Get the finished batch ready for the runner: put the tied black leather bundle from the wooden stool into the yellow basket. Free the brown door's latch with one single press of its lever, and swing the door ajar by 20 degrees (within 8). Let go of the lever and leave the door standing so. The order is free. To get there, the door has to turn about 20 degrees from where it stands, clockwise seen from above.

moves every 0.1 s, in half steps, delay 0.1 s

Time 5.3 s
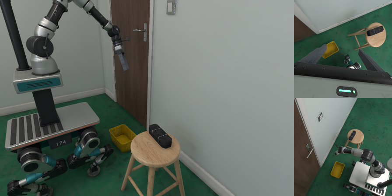C526 R463593558534592480496480402128e378470546

R561564397493538474500
R561564397493538474500
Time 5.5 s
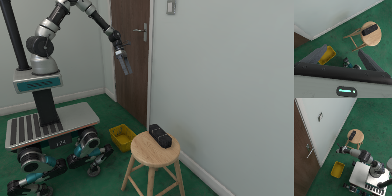C526 R469598549538589473482479404125e380475552

R562564398492538472496
R562562398492538472500
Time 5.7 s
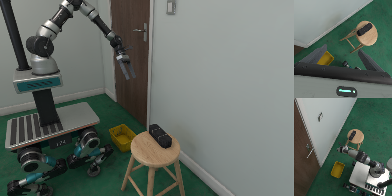C526 R474604540541585467470479407125e383481558

R561562397492538472497
R561562397494538471500
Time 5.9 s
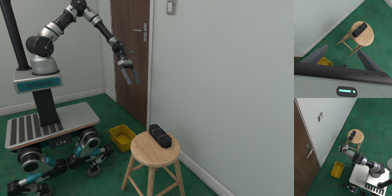C526 R481611529544579458454480413118e389495566

R559564398492538472497
R559564398492538472500
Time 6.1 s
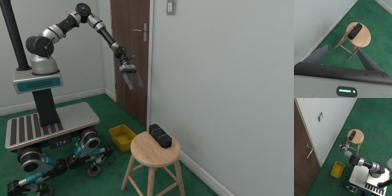C526 R485615522545576453445482418118e391500569

R557564399492538472500
R556566397493538474500
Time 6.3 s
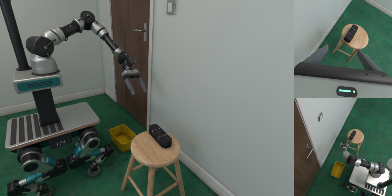C526 R492622511545570444432486428115e398518572

R554564401493536474496
R548558410494534475500
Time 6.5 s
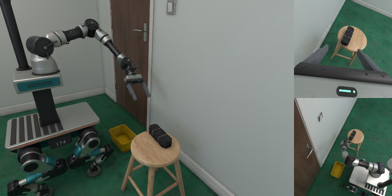C526 R495626504544566439425490435115e401524572

R540550424495528480500
R530538446498520485500
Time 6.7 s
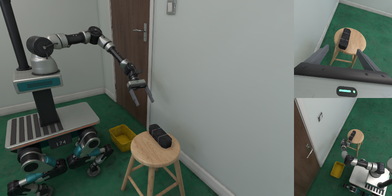C526 R501633493541561432416495446111e407539569

R520526464498512489500
R508512483499506494500
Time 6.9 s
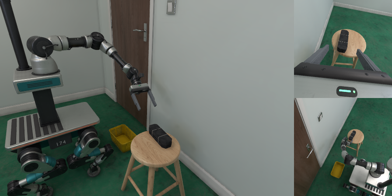C526 R503635489539559429413498450111e409543567

hold
R502500499
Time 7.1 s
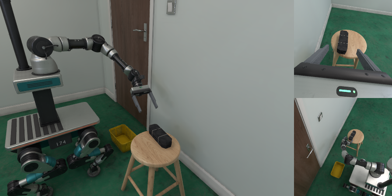C526 R504637487539558428412500452111e409546566

hold
hold
R504512491
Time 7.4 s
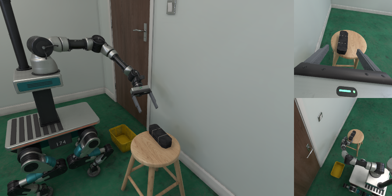C526 R504637487539557428412500452111e409546566

R510528482
R519558462
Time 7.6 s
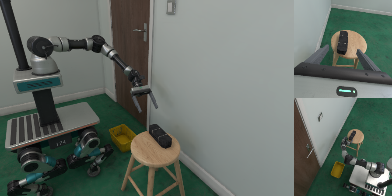C526 R504637487539557428412500452111e410546566

R530580449500500500494
R534594437
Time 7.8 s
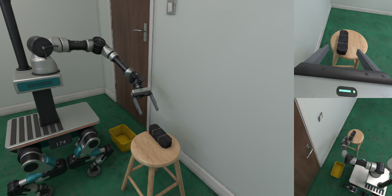C526 R506643483539557428412500453111e413554561

R534594437500500500487
R529584444
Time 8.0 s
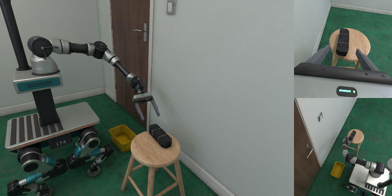C526 R509649479539557428412500453105e415558557

R524570455500500500495
R518550468
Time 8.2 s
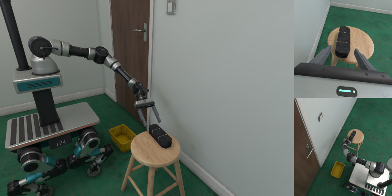C526 R512657474538557427412499453092e417565550

R512532478
R507516489502498499500
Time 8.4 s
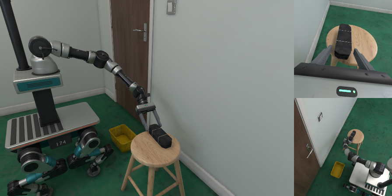C526 R514663470538557427412499453087e419572543

hold
hold
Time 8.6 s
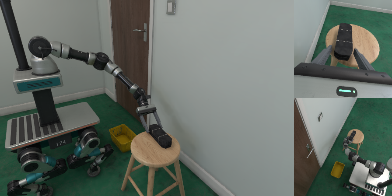C526 R514664469538557427412500453087e419572542

R500500500500500500460
R500500500500500500460
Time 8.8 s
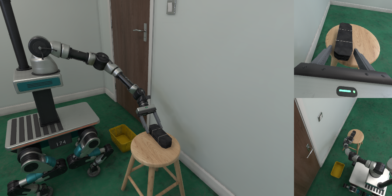C526 R514665469539557428412500453087e419572542

R500500500500500500460
R500500500500500500490
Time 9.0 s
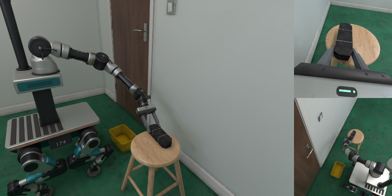C526 R514665469539557428412500453060e419572542

R500500500500500500490
R500500500500500500490
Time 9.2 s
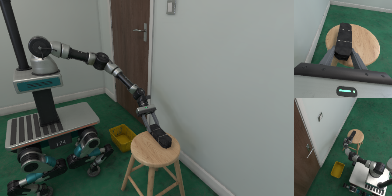C526 R514665469539557428412500453058e419572543

R500500500500500500490
R500500500500500500490
hold
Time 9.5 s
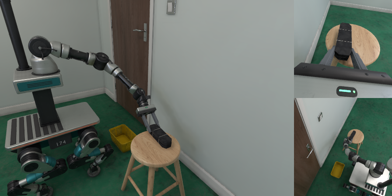C526 R514665469539557428412500453057e419572543

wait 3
R500490500
R500476500
R499450503
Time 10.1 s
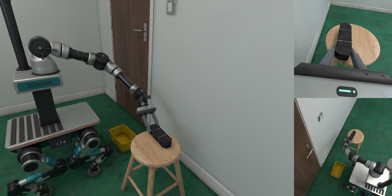C526 R514664469539557428412500453057e419572543

R497426511501500502500
R486414539509498504500e503394547
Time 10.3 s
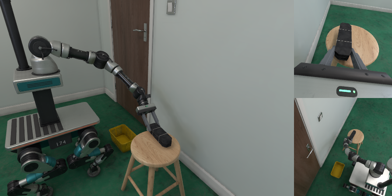C526 R514661469539558428412500453057e419569544

R473418571516496507500e497366551
R460434602523494511500
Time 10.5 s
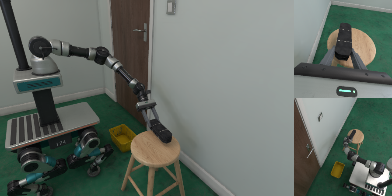C526 R513652472539561431412501452057e420554551

R454452620527494514500
R451462629530494514500
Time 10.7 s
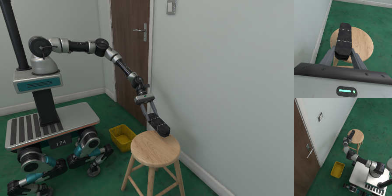C526 R510647479538565435413501450057e419547553

R447468631532494513500
R443478632533492515500
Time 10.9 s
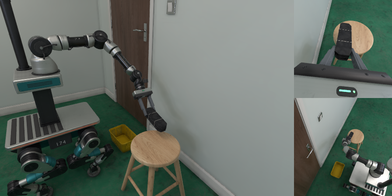C526 R506644490537573442414502449057e417535555

R437492630533492515500
R432514626533492515500
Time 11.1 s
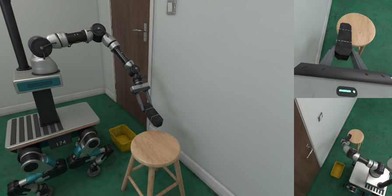C526 R501642502535580451415504447057e415524555

R426532621531494516500
R423552611530494514500
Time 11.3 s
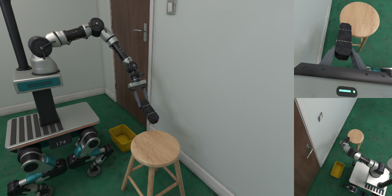C526 R495642513532586460417506445057e413517554

R420564603530494514500
R422576595529494513500
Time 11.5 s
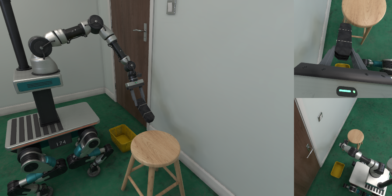C526 R488646523528591469417507444057e413513553

R423584585526494512500
R422592579523494511500
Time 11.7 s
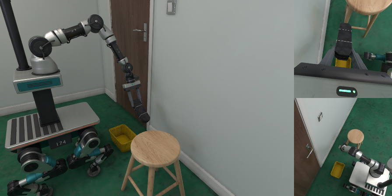C526 R480654534525595480418509443057e415514550

R423598573522494510500
R423600569522496510500
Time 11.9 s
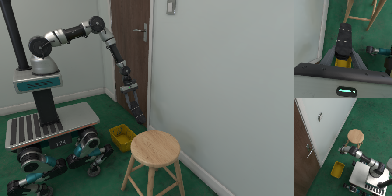C526 R475661539522596486419510442057e416515550

R425600565521496508500
R426600562520496509500
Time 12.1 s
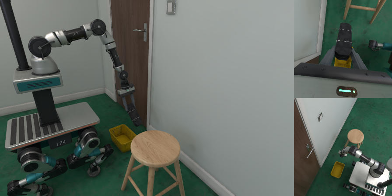C526 R468670546520598493420512441057e418520548

R426602562520496509500
R427602561520496509500
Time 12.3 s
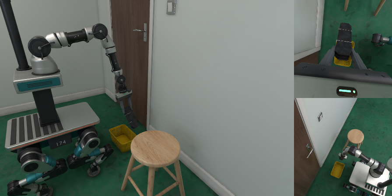C526 R461679551517599499420513441057e421525546

R426598560520496509500
R435586554519496507500
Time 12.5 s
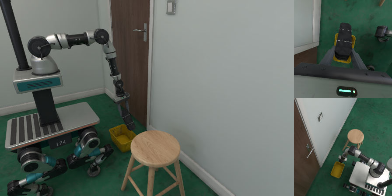C526 R454688557514599505420514441057e423533544

R444572546516496507500
R460552534512496504500
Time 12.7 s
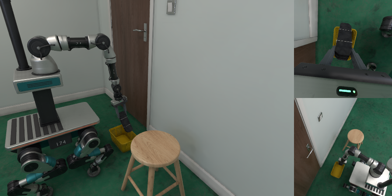C526 R448697562511599511421516441057e425540542

R473534521507498503500
R486516511
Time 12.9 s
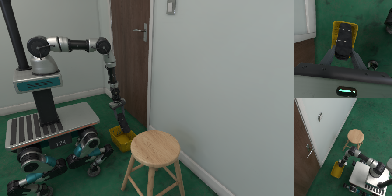C526 R443703566509598516421517441057e425548539

R495506503503500501500
R498500501
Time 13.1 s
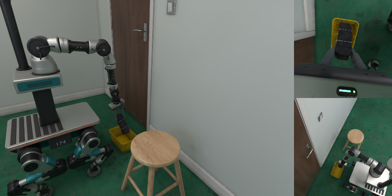C526 R442704567509598517421517441057e426549539

hold
hold
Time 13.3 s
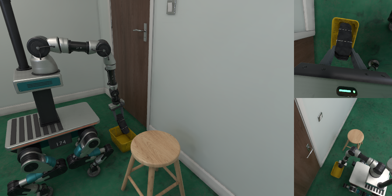C526 R442704567509598518421517441057e426549538

R500510500
R500524500
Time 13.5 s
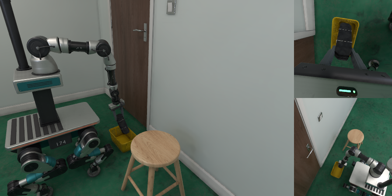C526 R442704567508598518421517441057e426549538

R500552500
R500576500499500498500
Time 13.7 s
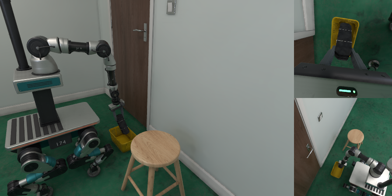C526 R442706567508598518421517441057e426551538

R500604500
R500622500
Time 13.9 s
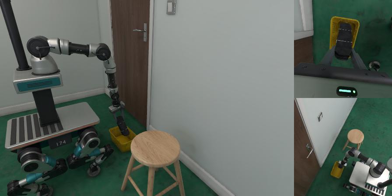C526 R442715567508598517421517441057e424562538

R499628498
R501624497
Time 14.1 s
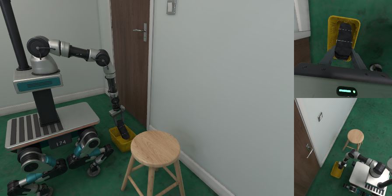C526 R442723567508598517421517441057e422568538

R502598496
R502570496
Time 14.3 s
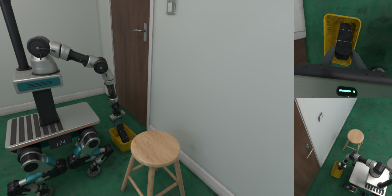C526 R442737567508598517421517441057e416586536

R504540495
R502524496499500498528
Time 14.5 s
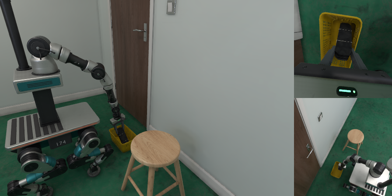C526 R443743567508598517421517441057e412591535

hold
hold
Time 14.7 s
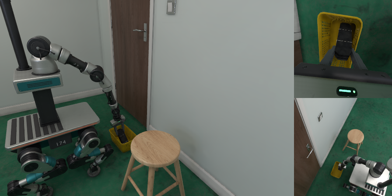C526 R443744566508598517421517441058e412592534

R500502500
hold
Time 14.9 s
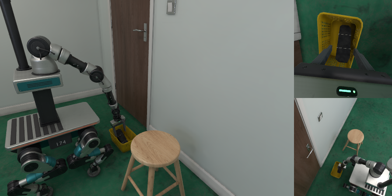C526 R443745566509598517421517441085e411593535

hold
hold
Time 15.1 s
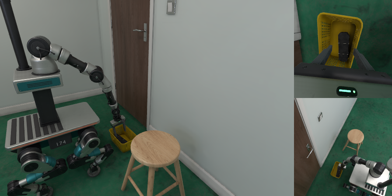C526 R443745566509598517421517441085e411593535

R500490500
R500476500502500499500
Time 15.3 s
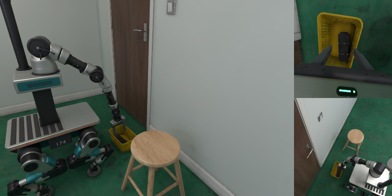C526 R443745566509598517421517441085e411593535

R503452501502500496500
R501430502504500495500
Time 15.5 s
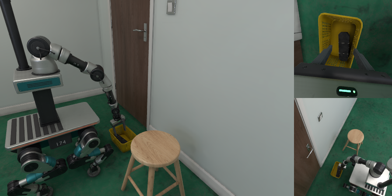C526 R443742566510598517422518441085e413591535

R502402503505500492500
R502382503505500492500e550372509
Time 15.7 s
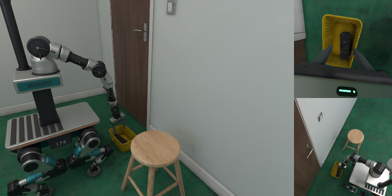C526 R443736566512598519422520441085e417584535

R504368510505500490500e541362517
R505366516505500490500e529364520
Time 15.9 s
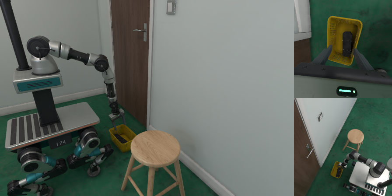C526 R443722567515597521423525441085e423567536

R507366526506500491500e516368523
R508366535505500492500e506372525
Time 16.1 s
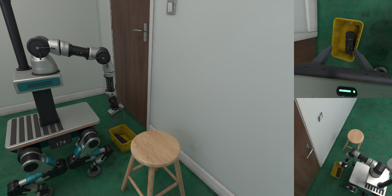C526 R444713568518596522423528442085e424561537

R508368544505500492500
R508372551505500492500
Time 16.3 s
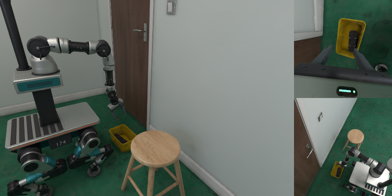C526 R445698572521595524424531443085e425544540

R511374556505500492500
R511374559505500492500
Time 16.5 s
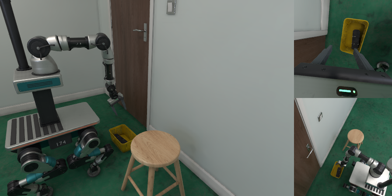C526 R446687577524594525425534443085e423534543

R511374559505500492500
R511374559505500492500
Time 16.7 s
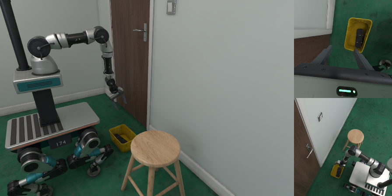C526 R447675582526593527426537444085e420523545

R511374559506500491500
R512374558505500490500
